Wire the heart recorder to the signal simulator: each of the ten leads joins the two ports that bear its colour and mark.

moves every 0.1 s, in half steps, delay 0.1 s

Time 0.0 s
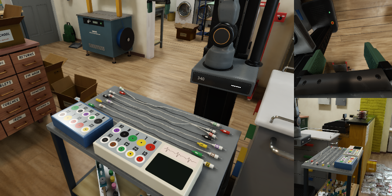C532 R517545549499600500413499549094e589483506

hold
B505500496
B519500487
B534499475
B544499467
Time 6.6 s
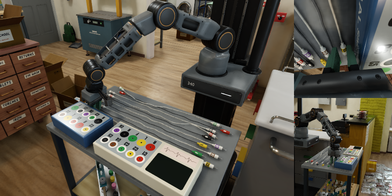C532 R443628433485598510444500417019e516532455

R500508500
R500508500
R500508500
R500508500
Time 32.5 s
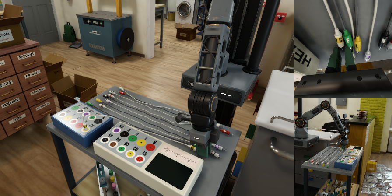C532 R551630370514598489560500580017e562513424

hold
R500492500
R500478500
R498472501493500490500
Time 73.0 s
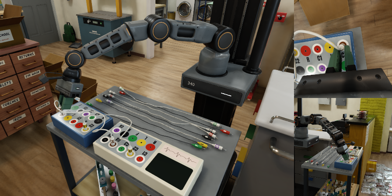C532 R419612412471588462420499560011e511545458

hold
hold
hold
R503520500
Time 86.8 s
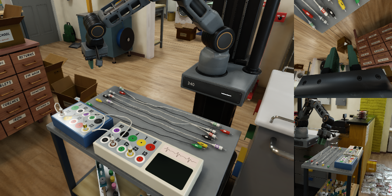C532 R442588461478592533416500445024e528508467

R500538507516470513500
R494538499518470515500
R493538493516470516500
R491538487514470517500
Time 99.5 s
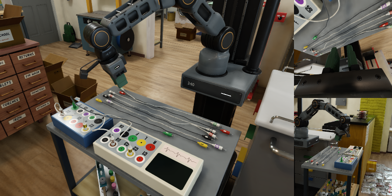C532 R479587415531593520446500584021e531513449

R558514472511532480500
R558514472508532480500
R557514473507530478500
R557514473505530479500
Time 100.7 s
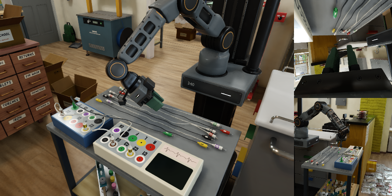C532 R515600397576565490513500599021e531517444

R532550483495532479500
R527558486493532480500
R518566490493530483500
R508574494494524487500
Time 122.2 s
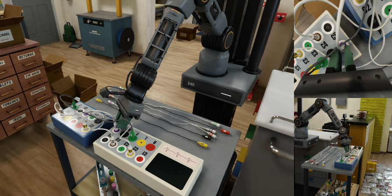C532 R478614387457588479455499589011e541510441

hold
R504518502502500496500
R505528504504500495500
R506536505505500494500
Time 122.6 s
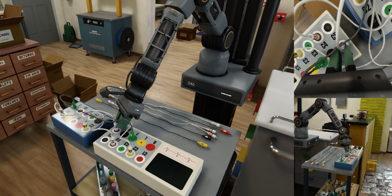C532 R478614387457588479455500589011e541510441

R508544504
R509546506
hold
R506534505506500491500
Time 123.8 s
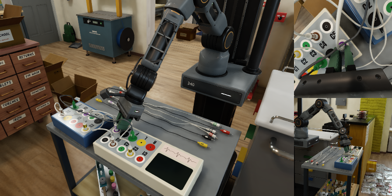C532 R478616388458588480456500590011e541511440

hold
R500500500
hold
hold
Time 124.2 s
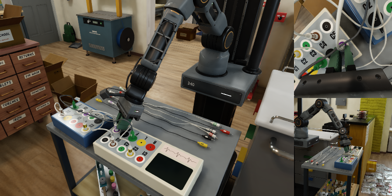C532 R478616388458588480456500590011e541511440

hold
R500500500500500500510
hold
hold
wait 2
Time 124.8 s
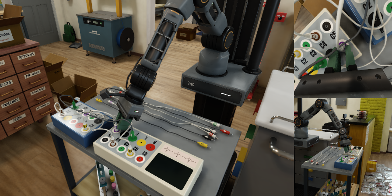C532 R478616388458588480456500590019e541511440

R501500502
R501498502
R508468504503500493500
R517432507505500487500
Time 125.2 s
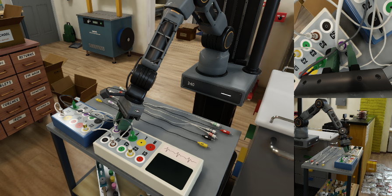C532 R478615388458589480456499590021e541511440

R522412511511500478500
R525410512515500470500
R525410514518498466500
R524412520518496466500
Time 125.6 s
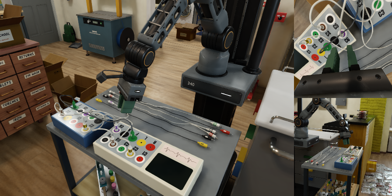C532 R482599390472595486456500590021e546503446

R515430531517490469500
R501454543515480472500
R491478550514472478500
R487494551513468481500
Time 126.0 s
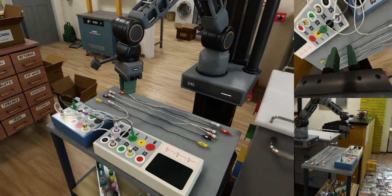C532 R485583398496600498446500584021e546500450

R485506545513468484500
R483514541514468485500
R481516540515468487500
R481516540515466487500
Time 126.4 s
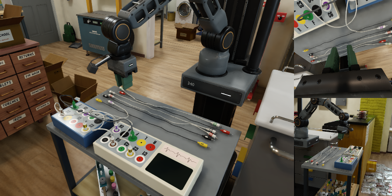C532 R481585407507599508427500568021e541503451

R481518540514466488500
R480518538515468490500
R481520535518468490500
R480520534519468492500
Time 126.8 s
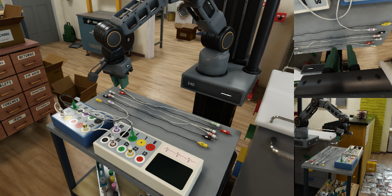C532 R477588416512597522412500548021e536507450

R481518535517468493500
R481518535518468495500
R480518534519466496500
R481520533519466496500
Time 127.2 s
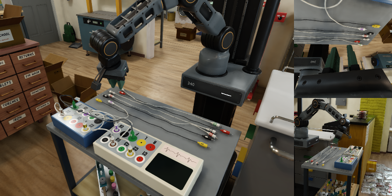C532 R473593423510592538403500525021e533512449

R481520533518468497500
R481520533519468499500
R481518533519466499500
R483518531520466501500
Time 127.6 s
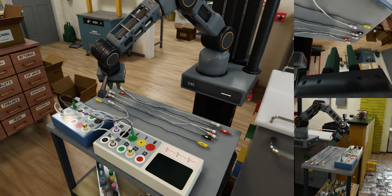C532 R469597430500586552400500500021e531515447

R482520530519468503500
R482522530518468505500
R482522530518466505500
R483520531518466505500
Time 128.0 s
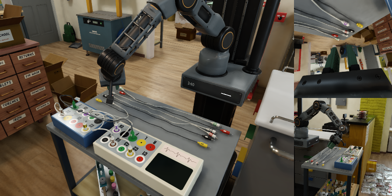C532 R465601436486579560402500478021e531515447

R483522529519468506500
R483522529517468507500
R485524528516466509500
R485524528515466511500
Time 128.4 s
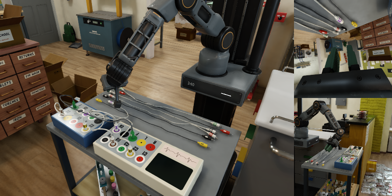C532 R461606444465568565412500452021e530515447

R486526525515468511500
R487526524515468511500
R487528524514466512500
R487530524512466514500
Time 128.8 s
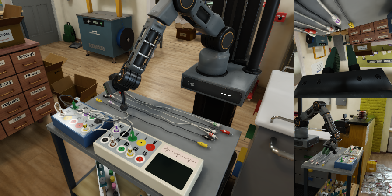C532 R458612449444557560427500432021e529516447

R489540520511468512500
R491550516508470511500
R496536508505480507500
R498514504
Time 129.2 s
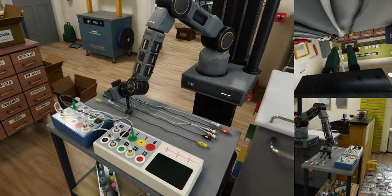C532 R456621453427548549444500417021e526521448

hold
hold
R508506487500510500500
R517514476500518500500
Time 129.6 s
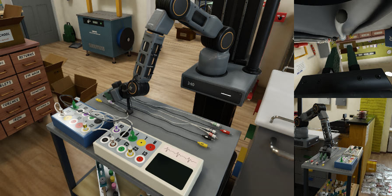C532 R456622453427547549444500417021e525522448

R514520478500514500500
R504520492
R500514500
R500510500
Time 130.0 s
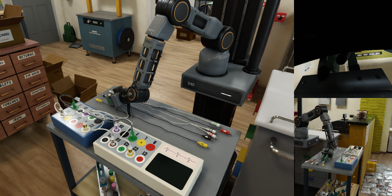C532 R458626450431547555438500422021e525526444

hold
hold
hold
R500500500500500500487
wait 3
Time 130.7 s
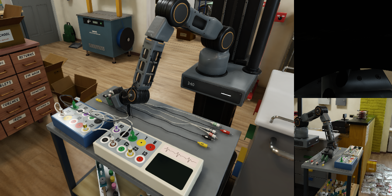C532 R458627450431547555438500422021e524527444

hold
hold
R500482500499500498500
R497450500494500492496
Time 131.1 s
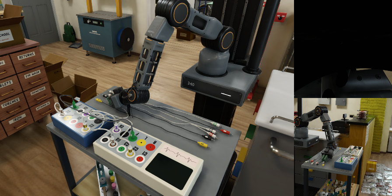C532 R458627450431547555438500422011e524527444

R496428498487504485500
R494426495482508478500
R490434490480512475500
R487440485477514474500
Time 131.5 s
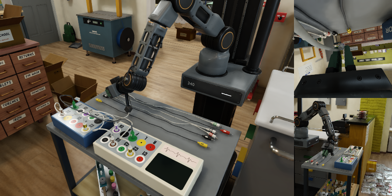C532 R458616449436556553436500423011e529515449

R487444482476516476500
R485446479476518476500
R484450474476518476500
R484454470475516478500
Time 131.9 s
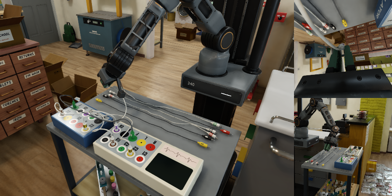C532 R455601445456577546427500431011e533508454

R483458468473516479500
R480460468473518479500
R480464465473518479500
R479466463472516481500
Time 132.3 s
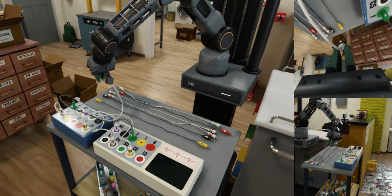C532 R451593439472589536420499440011e531509456

R481470462471516483500
R479472463471518483500
R480476460471518483500
R479480459470516485500
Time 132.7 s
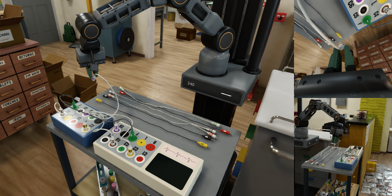C532 R446584430491598517412500452011e526515457

R480486458469516487500
R481494459469516487500
R483508461470518489500
R485526464469518490500
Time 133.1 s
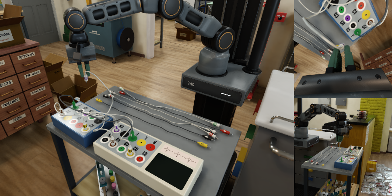C532 R442581421502600495407500463011e519525456

R490540475467516491500
R495550486467514491500
R500564493467510491500
R501578494467506491500
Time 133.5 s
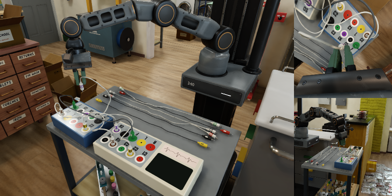C532 R440589416507595471403500475011e515531459

R501582494474502494500
R501576492
R501554492
R502526496
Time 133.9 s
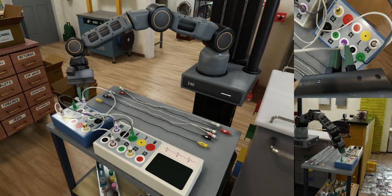C532 R440606414511588454403500477011e512537461

hold
hold
hold
hold
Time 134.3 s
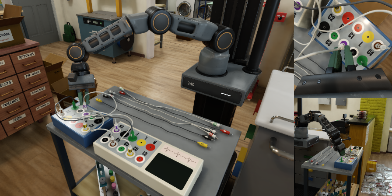C532 R440609414511588454403500477011e512538461

hold
R497502500
R497508500
R497512500
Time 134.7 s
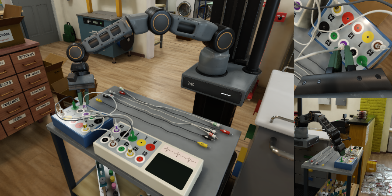C532 R440610414511588455403500477011e511538461

R500512500
R500514500
R500514500
R500516500
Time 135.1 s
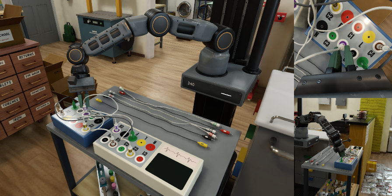C532 R440612414511588454403500477011e511540461

R500520500
R500518500
hold
hold
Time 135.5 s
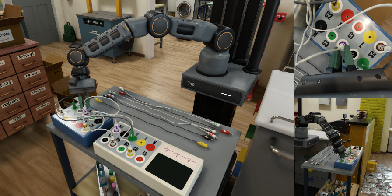C532 R440614414511588454403500477011e511542461

R501518502
R503526500503500498500
R504532502505500497500
R505540504507500495500
R507544503507500495500
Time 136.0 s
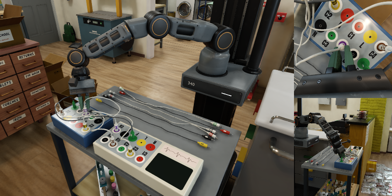C532 R440615414511588453403500477011e510543461

R508544504508500494500
R508546504
R507542503
R504520502507500500500
